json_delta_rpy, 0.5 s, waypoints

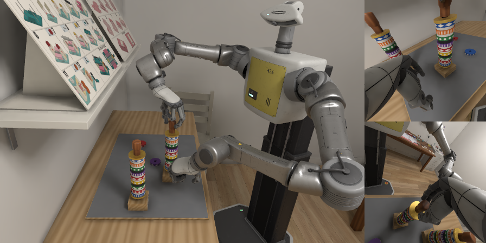R 550 1 1138, 1 0 -100, -54 84 0, 34, tips 14 25 134, 26 76 135, 7 76 135, -11 43 71. L 549 140 964, -24 -25 -94, -79 61 4, 38, tips 13 -13 128, 16 -89 130, 7 -47 80, -11 -44 71. Base. Camera 882 816 1569, -38 -82 -44, -92 40 5

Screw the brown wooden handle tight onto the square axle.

{"right": {"position": {"x": -1.1, "y": 1.5, "z": 0.1}, "rotation": {"roll": -0.3, "pitch": 0.6, "yaw": 35.5}, "grip": 0.34, "thumb": {"thumb_x": -0.3, "thumb_y": 0.1, "thumb_z": 0.0}, "ring": {"ring_x": 0.0, "ring_y": 0.2, "ring_z": 0.0}}, "left": {"position": {"x": -0.6, "y": 1.3, "z": 0.0}, "thumb": {"thumb_x": -0.3, "thumb_y": 0.6, "thumb_z": 0.6}, "middle": {"middle_x": 0.0, "middle_y": 0.0, "middle_z": 0.1}, "ring": {"ring_x": 0.0, "ring_y": 0.0, "ring_z": 0.1}}, "base": {"forward": 0.1, "left": 0.0, "turn_left": 0.0}}
